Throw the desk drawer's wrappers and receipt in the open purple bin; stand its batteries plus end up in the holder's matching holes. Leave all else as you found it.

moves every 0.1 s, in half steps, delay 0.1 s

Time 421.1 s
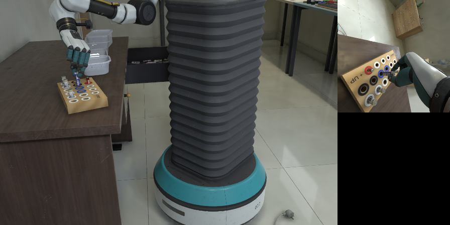C525 R421582505478594474577500436003t517534625i516559625m507544566r490542558l479541553e472545579

hold
hold
hold
R502500504
R502504505
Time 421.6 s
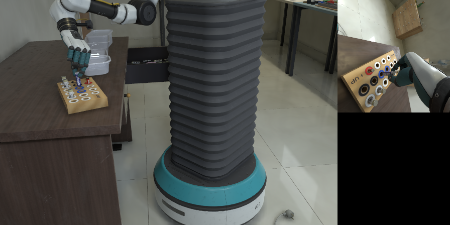C525 R421583505478594474577500436003t517534625i516559625m507544566r490542558l479541553e472545579

R502506505
hold
hold
hold
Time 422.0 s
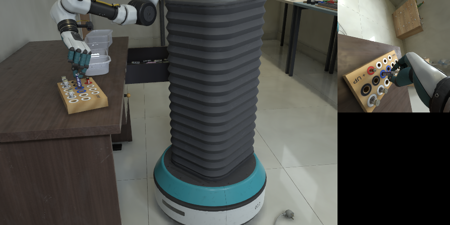C525 R421584506478594474577500436003t517534625i516559625m507544566r490542558l479541553e472545580

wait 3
R500498500
R499500498
hold
R502502499
R503504501
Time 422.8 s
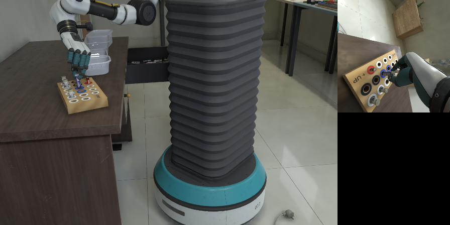C525 R421585506478594474577500436003t517534625i516559625m507544566r490542558l479541553e472545580

R503506501
R503504501
hold
hold
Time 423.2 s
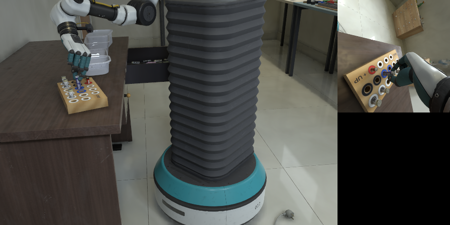C525 R421586506479594474577500436003t517534625i516559625m507544566r490542558l479541553e472545580

hold
R502502499
R502508499
R504512500
R504510500
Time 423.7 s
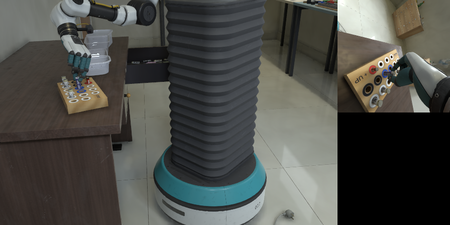C525 R421588506478594474577500436003t517534625i516559625m507544566r490542558l479541553e472545580

R503508501
R502506499
hold
hold
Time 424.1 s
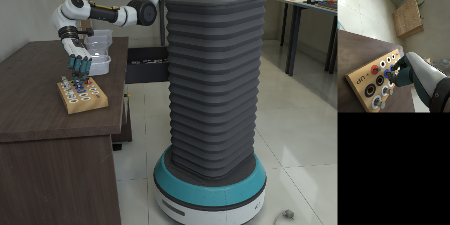C525 R421590506479594474577500436003t517534625i516559625m507544566r490542558l479541553e472545580

hold
R503494501t500504499i500496499m500500501r500500501
R503494501t500501500i500499500r500500501
R503490501t500499500i500501500m500500499r500500499
R503486501t500497500i500503500m500500499r500500499
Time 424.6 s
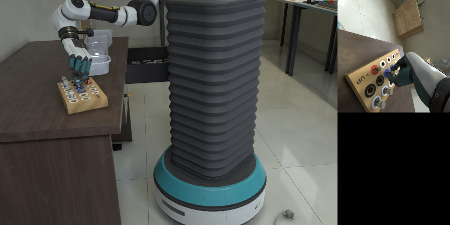C525 R421589506478594474577500436004t517533625i516560626m507544566r490542559l479541553e472546580

R503476501t500497500i500503500
R503468501
R502464499t499498500m500500502r500500502l500499502
R502466499t499499500
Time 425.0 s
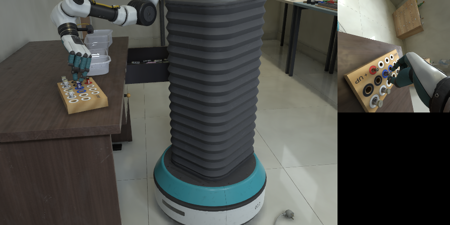C525 R421584506478594474577500436008t517530625i516563626m507544566r490542559l479540554e472545580

R502476499i499501500m499500507
Rt499500500r500500502l500500502
Rm500500505
Rm500500502r499500502l500500502
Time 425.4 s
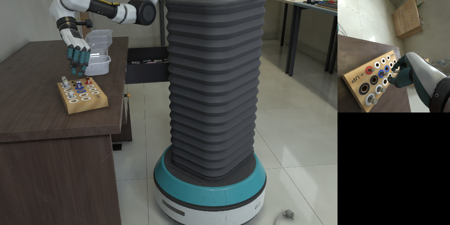C525 R421582506478594474577500436009t516529625i515564626m506544572r490542561l478540556e472545580

Rm500500502r499500502l500500502
R503482501t500499500i500501500
R504458498r500500502l500500502
R501446522503500503500
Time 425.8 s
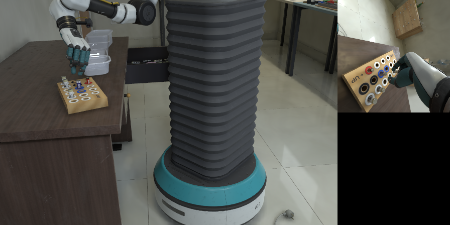C525 R421577506478594474577500436011t515529625i515565626m506544574r490542564l478540559e471545580

R497456563510504507500r500499501l501500501
R496478607519506513500
R493492630525508517500r500499501
R496502638530512522500
